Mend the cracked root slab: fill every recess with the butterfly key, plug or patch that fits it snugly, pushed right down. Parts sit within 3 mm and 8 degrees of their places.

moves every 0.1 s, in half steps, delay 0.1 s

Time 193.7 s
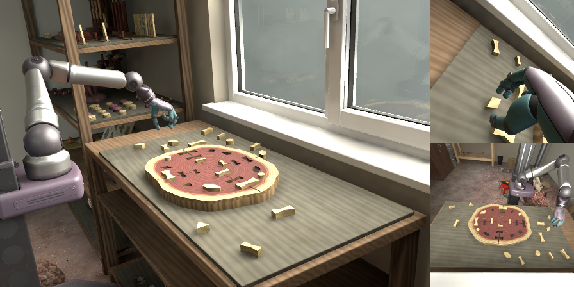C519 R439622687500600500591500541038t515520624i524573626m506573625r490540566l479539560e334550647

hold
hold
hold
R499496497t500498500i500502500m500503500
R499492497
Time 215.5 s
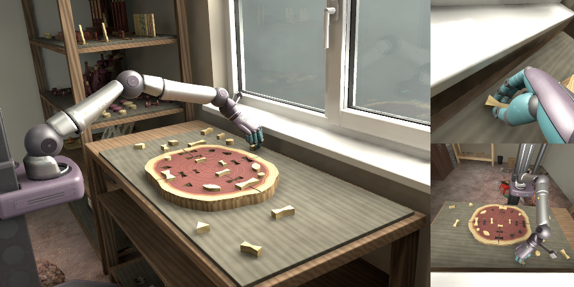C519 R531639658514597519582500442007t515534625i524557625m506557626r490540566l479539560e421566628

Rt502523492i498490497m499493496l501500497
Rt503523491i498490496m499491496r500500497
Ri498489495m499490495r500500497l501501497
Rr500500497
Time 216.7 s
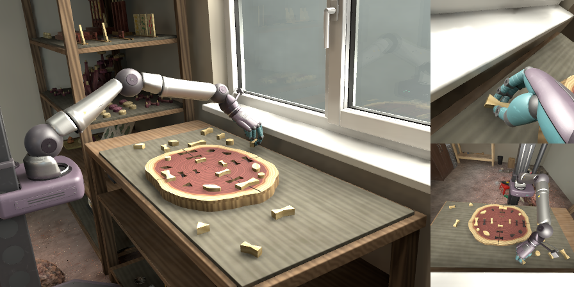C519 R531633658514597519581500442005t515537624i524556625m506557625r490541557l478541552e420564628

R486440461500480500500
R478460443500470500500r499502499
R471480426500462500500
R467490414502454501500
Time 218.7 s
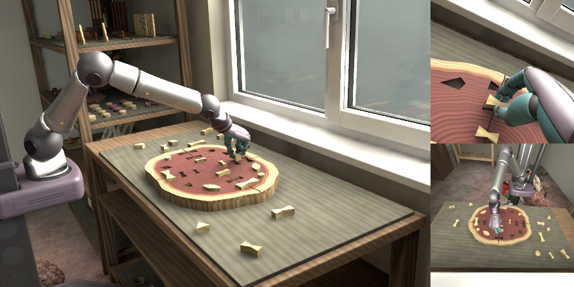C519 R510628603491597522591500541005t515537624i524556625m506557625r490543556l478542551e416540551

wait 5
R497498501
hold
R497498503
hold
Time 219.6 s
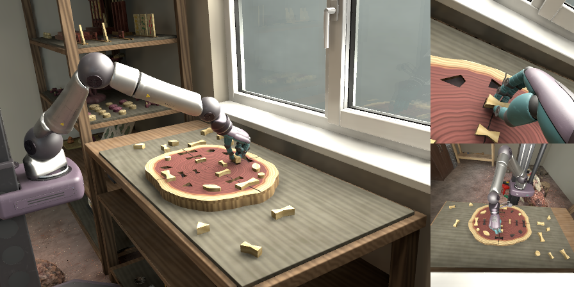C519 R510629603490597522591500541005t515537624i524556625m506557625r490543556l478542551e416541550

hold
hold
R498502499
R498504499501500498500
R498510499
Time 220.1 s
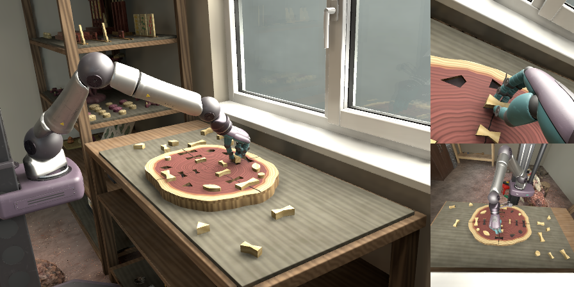C519 R510629603490597522591500541005t515537624i524556625m506557625r490543556l478542551e416541550

R500512500
R500518500
R497520501
R497518501
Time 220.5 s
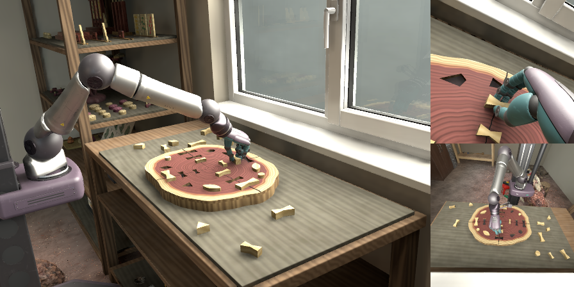C519 R510631603491597523591499541005t515537624i524556625m506557625r490543556l478542551e417542550

hold
hold
hold
R496506499t502511496i499494498m500495498
R496500499t500501500i500501500m500500501
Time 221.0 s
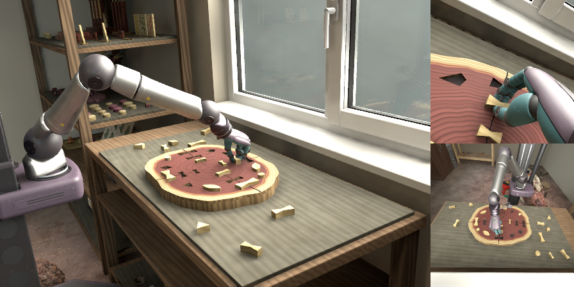C519 R511632603492597523591498541005t515536624i524556625m506557624r490543556l478542551e417543549

R496498499t500498500i500502500m500502500
R496494501500500500500t500496500i500504500m500504500
R496480501t500490500i500511500m500511500r500499502l500499502
R496464501498500499500t500484500i500518500m500520500r501496503l500499504
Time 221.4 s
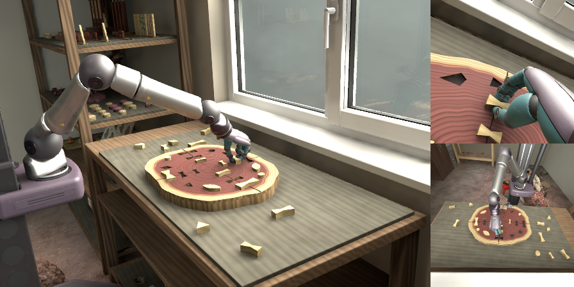C519 R510631603491597522591499541012t515532624i524560625m507560624r490543556l478542551e417542550

R489460496490500499500t500488500i500513500m500514500r500499505l500499503
R480468495480498497500m500506501r500499503l501498503
R469482493469498498500r500501505l501499503
R463492491463498495500l501499504
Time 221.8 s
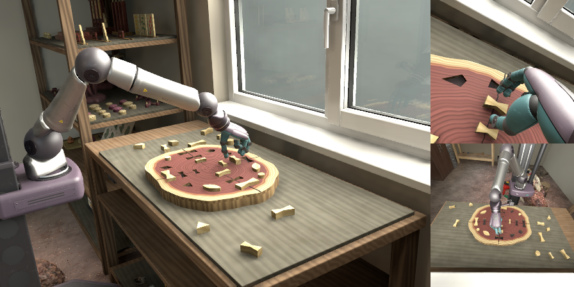C519 R509626602492598516591500542041t515519624i524575625m507576625r490541561l478539556e414538552

R467498491467500497500l500500503
R475502491476500496500r500500502l500500502
R487506495
R492510497494500500500r500499501
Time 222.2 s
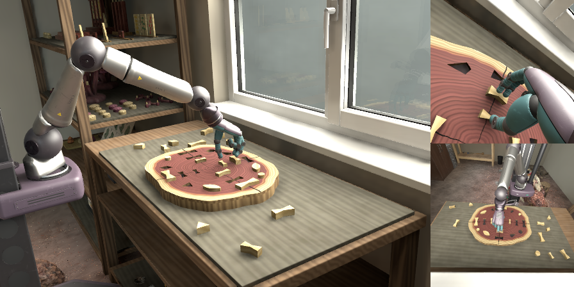C519 R504626600494600499591505542041t515519624i524575625m507575626r490541565l478539559e409531562

R498516499r500499501
R498522499
R499532502
R498542499i499501500
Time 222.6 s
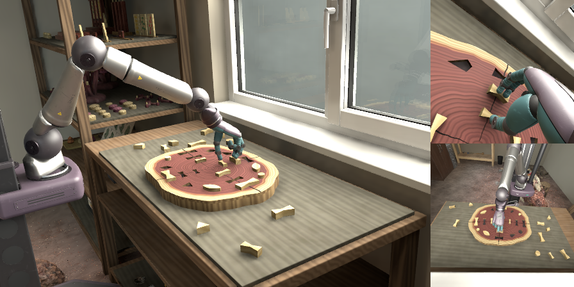C519 R504628600495600498591505541040t515519624i524574625m507574625r490540566l478539560e410531563

R498538499
R494532498m500503501
Ri500505502m500505502
Ri500506502m500506502
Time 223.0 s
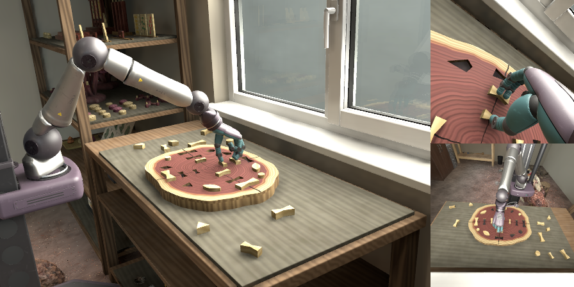C519 R505629601497600499591503541037t515519624i523571624m506571624r490540566l478539560e411532563

Ri500507502m500507502
Ri500508503m500508503
R493518495t500499500i500510503m500510503
R495498496i500511503m500510503
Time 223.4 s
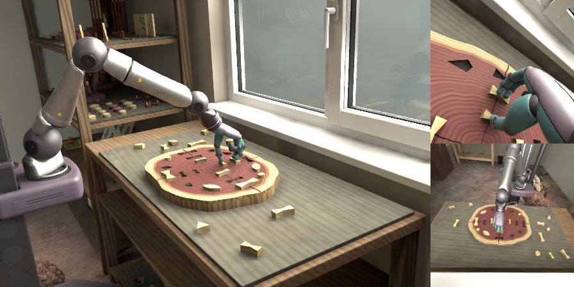C519 R504629601497600499591503541038t515519624i523571625m506572624r490540566l478539560e411532563

R495488502i500511502m501510502
R500482513i500510501
R499480532497498501500
R501480551i500497499m500497499
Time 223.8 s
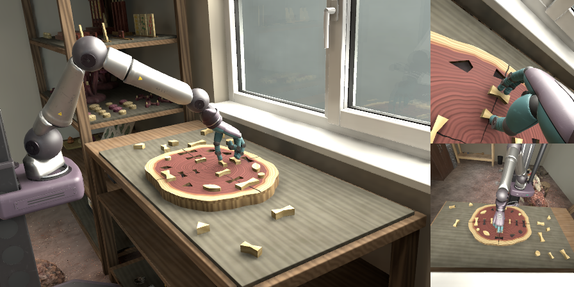C519 R504628602495600498591506542049t515518624i523582627m507582627r490540566l478539560e410531564

R500486577501496498500i500494499m500494499
R502492603501496498500
R502496620501496498500i500497499m500497499
R503498628501496496500
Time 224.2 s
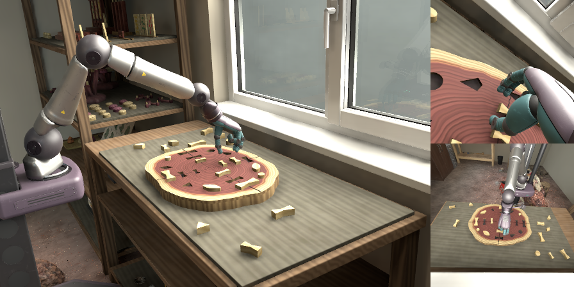C519 R504626614495600498590505543044t515517624i523577626m507577626r490540566l478539560e411531570

R504498631501494496500
R503500630
R503498630503494497500
R503498630
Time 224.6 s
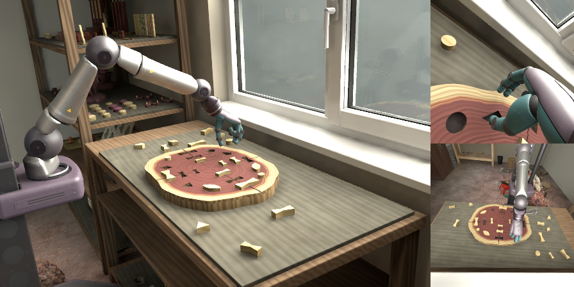C519 R505626636497600498589504546043t515517624i523576625m507576625r490540566l478539560e414532582

R504498631501494496500
R504498631501496496500
R503500628501494496500
R501504621
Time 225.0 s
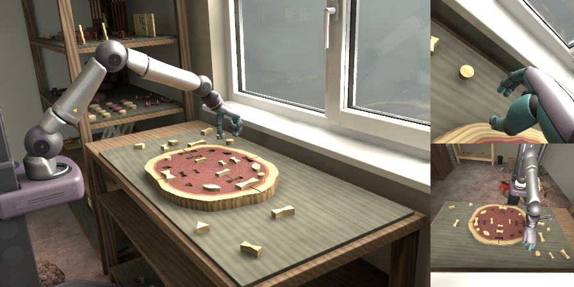C519 R506626657498600499588502548043t515517624i523576625m507576625r490540566l478539560e416537595

R502510607501496496500
R502516590
R502524566
R501528545503498499500
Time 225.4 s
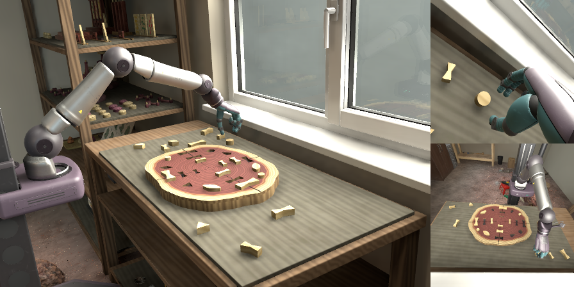C519 R506628676500600499586501550043t515517624i523576625m507576625r490540566l478539560e419545608

R500526525
R500522511
R499514504
hold
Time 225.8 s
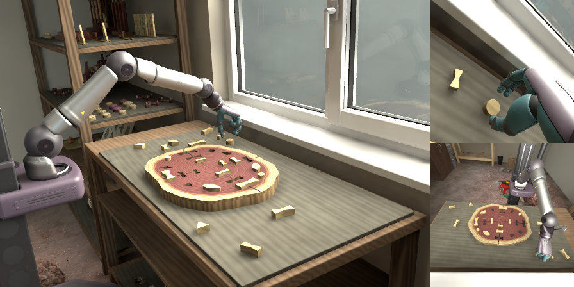C519 R506632679500600500586500551043t515517624i523576625m507576625r490540566l478539560e420548611

hold
hold
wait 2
R499498496e506504494
hold
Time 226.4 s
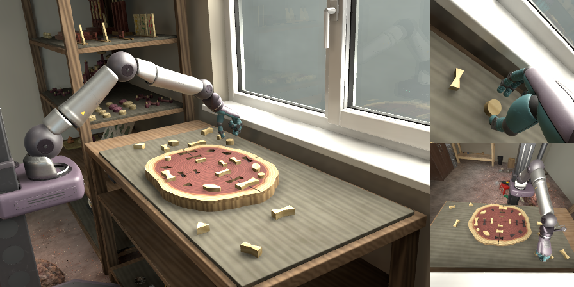C519 R506633679500600500586500551043t515517624i523576625m507576625r490540566l478539560e420548611

hold
hold
hold
R499510497
R499520497
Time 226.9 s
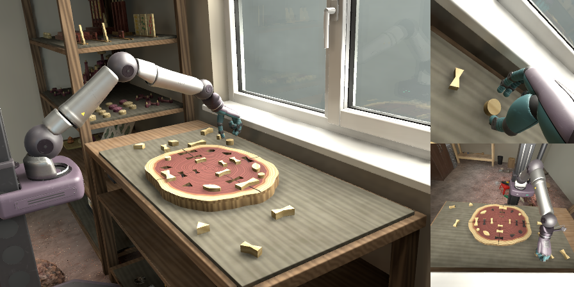C519 R506633679500600500586500551043t515517624i523576625m507576625r490540566l478539560e421548610

R499530497
R498530499
R498526499
R498518499
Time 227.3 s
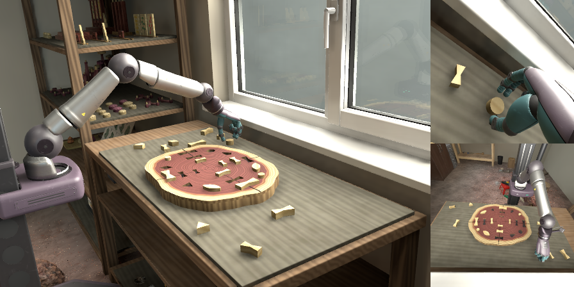C519 R506636679500600500586500551043t515517624i523576625m507576625r490540566l478539560e421549610

hold
hold
hold
hold
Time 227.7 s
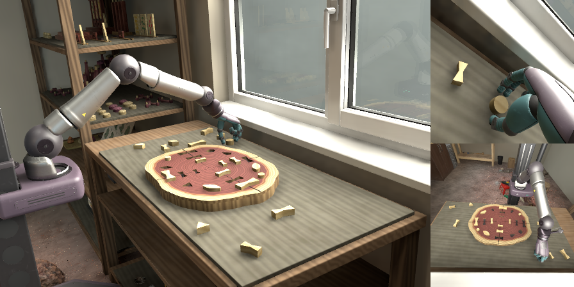C519 R506639679500600500586500551043t515517624i523576625m507576625r490540566l478539560e422550611

Rt502512500i498491500m497490500
hold
Rt501510500
Rt500506500m500496500
Rt500508499i499497500m501495500
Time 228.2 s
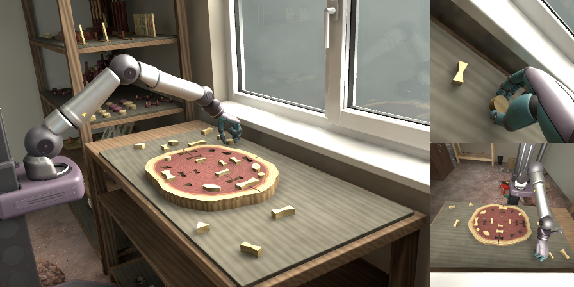C519 R506639679500600500586500551027t516526625i521569625m504568625r490540566l478539560e422550611

Rt500511498i499496500m501493499
Rt501514497i499495500m501492498
Rt501516496i499494500m500491497
Rt500518495i500493499m500490496
Ri500493498m500489495
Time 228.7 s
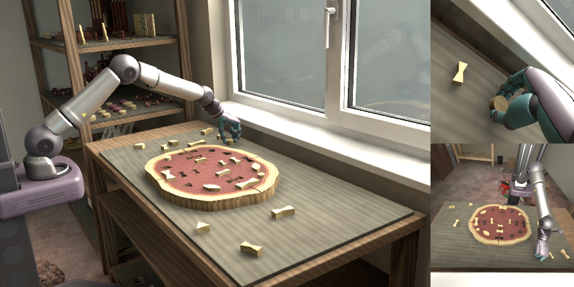C519 R506639679500600500586500551025t517527625i521568626m504567626r490540566l478539560e422550611

hold
hold
hold
R499474497
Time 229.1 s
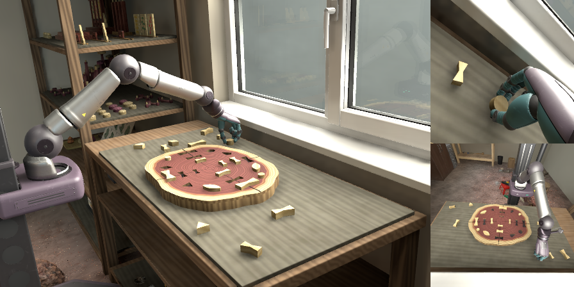C519 R506639679500600500586500551024t517528625i521568626m503567626r490540566l478539560e422550611

R499450496
R497424490
R490418480500502500500
R482430462
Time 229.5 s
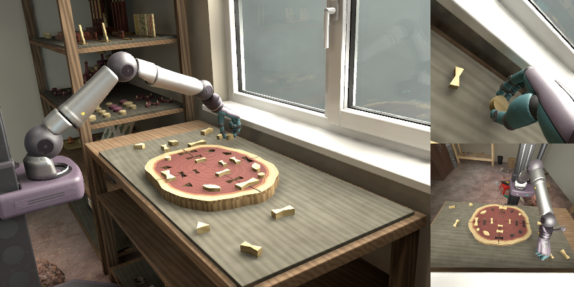C519 R506630678500600500586500551024t517528625i521568626m503567626r490540566l478539560e419546609

R472448441500504500500
R462470416500506500500
R453484400500508500500
R447494386500510500500
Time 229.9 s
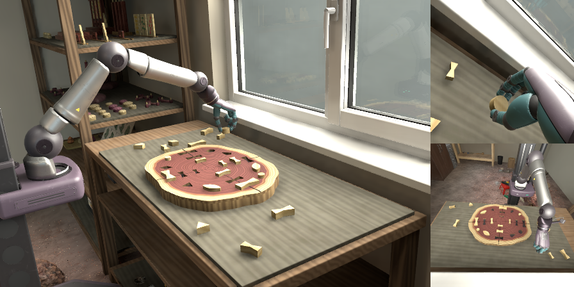C519 R501623667500600500588500548024t517528625i521568626m503567626r490540566l478539560e413536601

R445498385500510500500
R447502388499510502500
R450506395499510502500
R456512410499508502500
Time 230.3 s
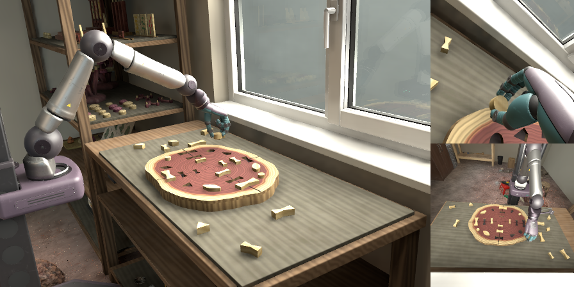C519 R494623651500600500590500544024t517528625i521568626m503567626r490540566l478539560e406529595

R465516426500506500500
R474520448500504500500
R484522467
R491520482
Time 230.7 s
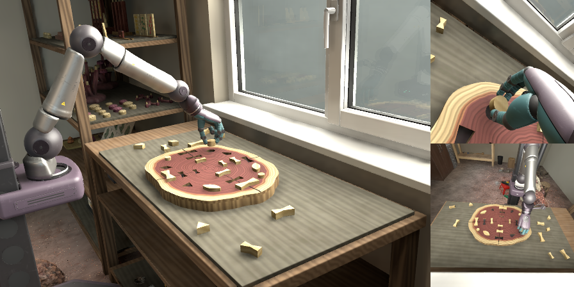C519 R488626639500600500591500540024t517528625i521568626m503567626r490540566l478539560e401524589

R497514490
R498508495
hold
hold
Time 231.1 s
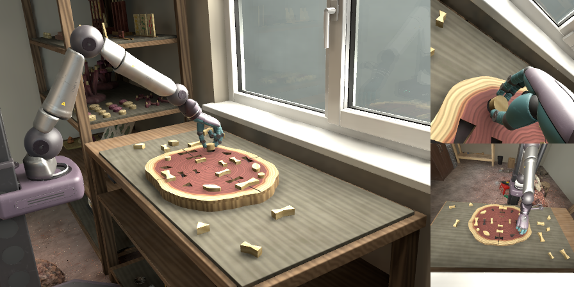C519 R487629637500600500592500540024t517528625i521568626m503567626r490540566l478539560e401524589

hold
R500502500501500503500
R501504498503500503500
R501506498
hold
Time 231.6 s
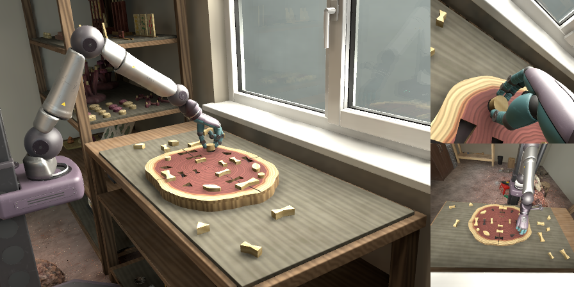C519 R488629637499600501592501540024t517528625i521568626m503567626r490540566l478539560e402525588

R498504499
hold
hold
hold
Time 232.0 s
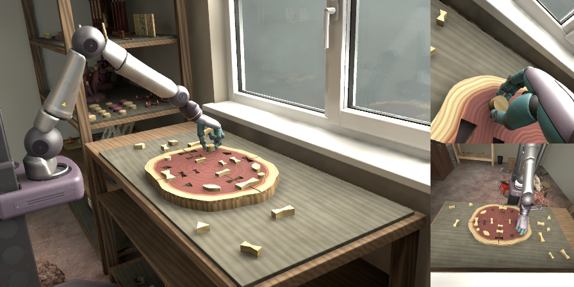C519 R488630638499600502592501540024t517528625i521568626m503567626r490540566l478539560e402525588

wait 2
R498500499
R498504499
R498508499
R501512498
R499514497
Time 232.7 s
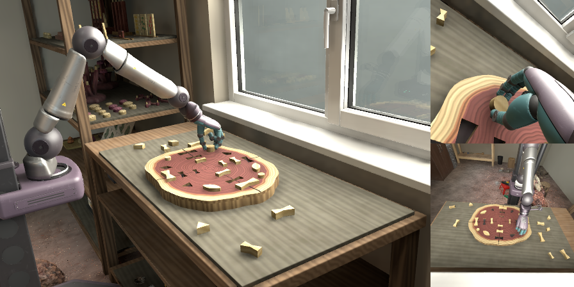C519 R488631638499600502592501540024t517528625i521568626m503567625r490540566l478539560e403525588

hold
R498510499
Rt497505498i500499499m501500500
Rt496507498
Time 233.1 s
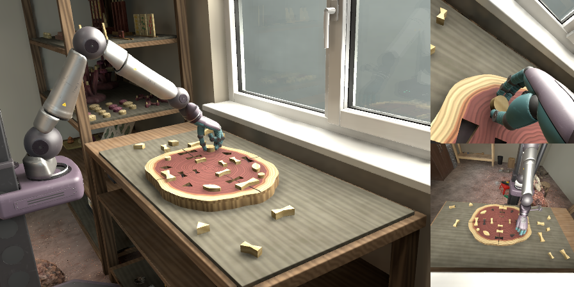C519 R488631638499600502592500540024t517527625i521567626m503566625r490540566l478539560e403526588

Rt496510497m502499501
Rt497513496i500498498m502496500
R499504497t498506498i500499499m501498500
R498500499t500499500i500500501m499500499
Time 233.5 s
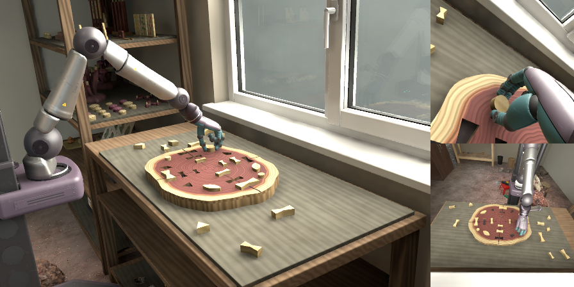C519 R488632638499600501592500540026t516527624i521568625m505568626r490540566l478539560e403526589

R498498499t500497500i500502501m499502500
Rt500496500i500504500m499505500
R498488499t500490500i500509500m500509500
R498472499t499492500i501507500m501510500
